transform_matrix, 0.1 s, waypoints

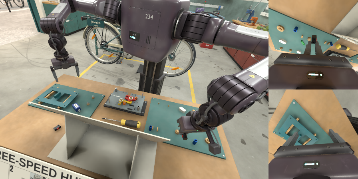R 350 -352 96, -1 0 -100, -94 34 1, 110. L 298 347 97, -26 -21 -94, 62 -79 0, 13. Base. Camera 698 322 548, -68 -40 -61, -55 83 8
right matrix: -0.343 -0.939 -0.006 0.350 -0.940 0.343 0.003 -0.352 -0.001 0.006 -1.000 0.096; gripper: 0.110
left matrix: 0.741 0.618 -0.263 0.298 0.581 -0.786 -0.212 0.347 -0.338 0.004 -0.941 0.097; gripper: 0.013
base: 0.000 0.000 0.000

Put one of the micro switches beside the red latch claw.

right matrix: -0.347 -0.938 -0.005 0.350 -0.938 0.347 0.004 -0.352 -0.002 0.006 -1.000 0.096
left matrix: 0.866 0.394 -0.309 0.265 0.369 -0.919 -0.137 0.308 -0.338 0.004 -0.941 0.098; gripper: 0.009
base: -0.001 -0.001 0.000
